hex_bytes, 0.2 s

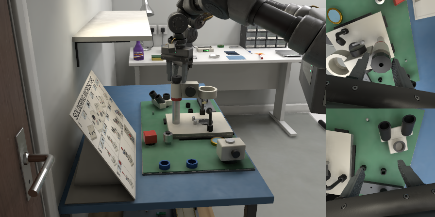R 66 438 1429, -16 98 -7, -43 0 90, 71. L 50 363 1218, 0 100 0, -88 0 47, 48. Camera 1360, 0 37 93, 100 1 0

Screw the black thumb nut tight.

8008008008008008005A78028087F88018017F0B57
